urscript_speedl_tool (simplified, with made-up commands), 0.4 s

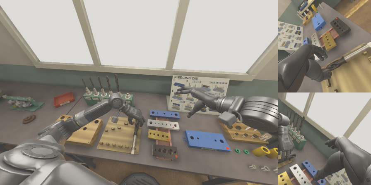R 205 324 294, -35 88 33, -32 -44 84, 96, tips 15 -12 123, 21 106 124, 4 106 125, -13 107 122, -28 104 102. L -19 554 325, 1 100 1, -99 1 10, 42, tips 15 -19 125, 24 -76 125, 6 -75 125, -10 -40 66, -21 -39 60. Base. Head 21 41. Camera 626, 0 66 76, 100 0 0

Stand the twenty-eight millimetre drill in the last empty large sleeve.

right: speedl(in_tool([0.000, 0.000, 0.000, 0.00, 0.00, 0.00]), a=5)
right: rq_move(0)
right: set_thumb([0.000, 0.000, 0.000])
right: set_index([0.000, 0.000, 0.000])
right: set_middle([0.000, 0.000, 0.000])
right: set_ring([0.000, 0.000, 0.000])
right: set_little([0.000, 0.000, 0.000])
left: speedl(in_tool([0.010, -0.004, 0.013, -0.02, 0.00, 0.03]), a=5)
left: rq_move(163)
left: set_thumb([0.000, -0.009, -0.001])
left: set_index([-0.001, 0.006, -0.001])
left: set_middle([0.000, 0.005, -0.001])
left: set_ring([0.000, 0.000, 0.000])
left: set_little([0.000, 0.000, 0.000])
set_base([0.000, 0.000, 0.000])
set_head([0.00, 0.00])
